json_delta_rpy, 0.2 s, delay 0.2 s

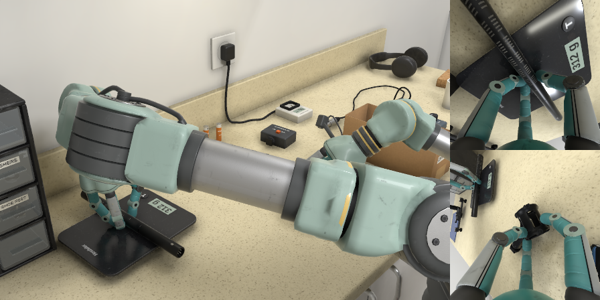R 471 304 947, -4 78 -63, 18 -61 -77, 27, tips 0 0 145, 38 15 149, -18 15 148. L 368 652 937, 3 -12 -99, 75 -66 11, 10, tips 0 28 145, 4 -3 145, -5 -3 145. Camera -389 438 1514, 87 1 -49, 2 -100 0

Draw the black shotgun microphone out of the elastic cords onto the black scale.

{"right": {"position": {"x": -0.1, "y": 0.1, "z": 0.0}, "grip": 0.09}, "left": {"position": {"x": -0.2, "y": 0.0, "z": 0.0}, "grip": 0.20, "thumb": {"thumb_x": 0.0, "thumb_y": 42.7, "thumb_z": 11.8}, "index": {"index_x": 38.3, "index_y": -22.3, "index_z": 28.8}, "middle": {"middle_x": -37.8, "middle_y": -21.6, "middle_z": 28.8}}}
